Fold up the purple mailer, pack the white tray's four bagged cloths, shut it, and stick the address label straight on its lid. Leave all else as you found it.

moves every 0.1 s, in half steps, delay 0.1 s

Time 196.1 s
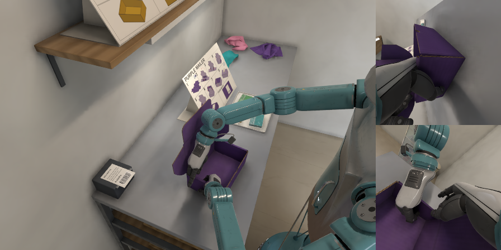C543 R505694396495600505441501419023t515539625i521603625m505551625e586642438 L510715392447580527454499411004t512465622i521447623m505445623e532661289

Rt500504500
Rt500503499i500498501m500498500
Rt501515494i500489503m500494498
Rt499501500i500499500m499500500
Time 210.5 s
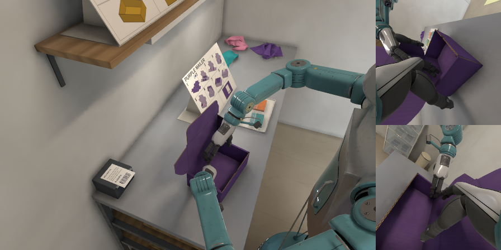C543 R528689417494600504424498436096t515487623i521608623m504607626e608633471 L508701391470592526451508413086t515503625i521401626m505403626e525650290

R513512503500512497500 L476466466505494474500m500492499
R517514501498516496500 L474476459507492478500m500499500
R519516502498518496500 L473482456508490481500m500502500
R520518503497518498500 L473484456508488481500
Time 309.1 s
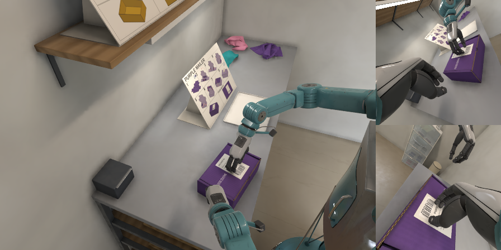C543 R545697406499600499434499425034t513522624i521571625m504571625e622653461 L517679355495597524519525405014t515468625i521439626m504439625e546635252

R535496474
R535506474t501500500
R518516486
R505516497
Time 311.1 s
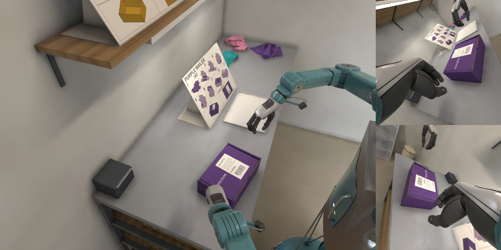C543 R572679442492600497407491465034t515522624i521571625m504571625e666641479 L517679355495597524519525405014t515468625i521439626m504439625e546635252

R506498512500504500500
hold
hold
hold
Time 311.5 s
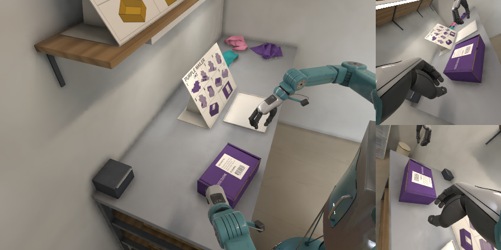C543 R574678445492600497406491468034t515522624i521571625m504571625e668641479 L517679355495597524520525405014t515468625i521439626m504439625e546635252

hold
hold
hold
hold
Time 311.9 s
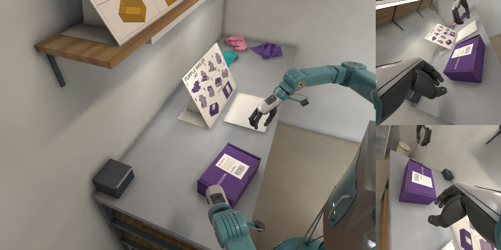C543 R574678445492600497406491468034t515522624i521571625m504571625e668641479 L517679355495597524520525405014t515468625i521439626m504439625e546635252

hold
hold
hold
hold
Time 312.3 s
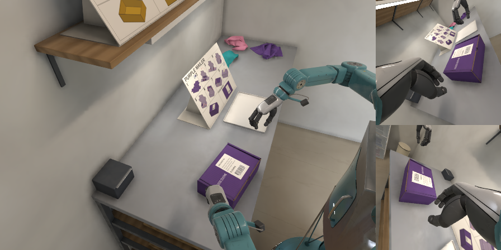C543 R574678445492600497406491468034t515522624i521571625m504571625e668641479 L517679355495597524519525405014t515468625i521439626m504439625e546635252

done
